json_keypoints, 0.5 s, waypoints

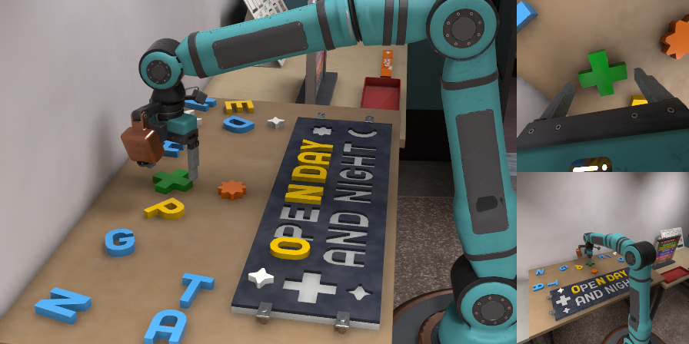R 732 -15 41, 0 0 -100, -91 42 0, 98. Base. Camera 419 1253 718, 9 -88 -47, -99 -10 0
{"arm": {"points": [732.0, -15.1, 161.2, 785.4, -39.7, 41.1, 678.5, 9.9, 41.3]}, "base": [0.0, 0.0, 0.000]}

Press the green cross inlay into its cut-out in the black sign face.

{"arm": {"points": [733.0, -15.2, 140.8, 786.4, -39.3, 20.6, 679.1, 9.3, 20.9]}, "base": [0.1, 0.0, 0.000]}
